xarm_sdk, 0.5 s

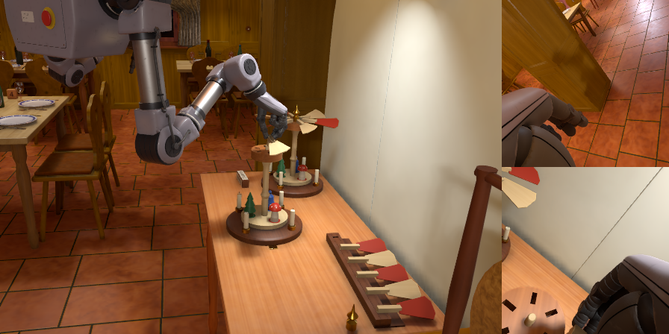R 394 -343 1155, 1 6 -100, 78 -62 -3, 7, tips 15 36 124, 21 58 125, 5 57 125, -12 43 55, -28 40 51. L 592 425 1247, 0 0 -100, -100 0 0, 96, tips 15 12 123, 26 -105 124, 5 -106 125, -16 -106 122, -40 -102 103. Base. Camera -683 -1028 1526, 77 54 -35, 58 -81 3
right.set_servo_cartesian([394.4, -342.7, 1154.6, -178.3, -3.1, 51.5])
right.set_gripper_position(59)
right.move_thumb(15.2, 36.2, 124.0)
right.move_index(21.4, 58.4, 125.1)
right.move_middle(5.0, 57.1, 125.2)
right.move_ring(-11.8, 42.6, 55.3)
right.move_little(-27.8, 40.4, 51.1)
left.set_servo_cartesian([591.8, 425.1, 1247.0, -180.0, 0.0, -90.0])
left.set_gripper_position(850)
left.move_thumb(15.0, 12.0, 123.1)
left.move_index(25.9, -105.4, 124.4)
left.move_middle(5.0, -106.2, 125.3)
left.move_ring(-16.1, -106.3, 121.7)
left.move_little(-39.7, -102.0, 103.2)
base.move(0.0, 0.0, 0.0)

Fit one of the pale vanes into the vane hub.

right.set_servo_cartesian([397.0, -341.1, 1151.9, -179.0, -2.8, 51.3])
right.set_gripper_position(0)
right.move_thumb(19.8, 68.4, 108.9)
right.move_index(20.5, 41.6, 118.2)
right.move_middle(5.0, 39.5, 116.0)
right.move_ring(-11.6, 42.6, 55.2)
right.move_little(-27.4, 39.7, 50.7)
left.set_servo_cartesian([592.6, 424.8, 1247.4, -180.0, 0.0, -90.0])
base.move(1.7, -0.5, 0.0)
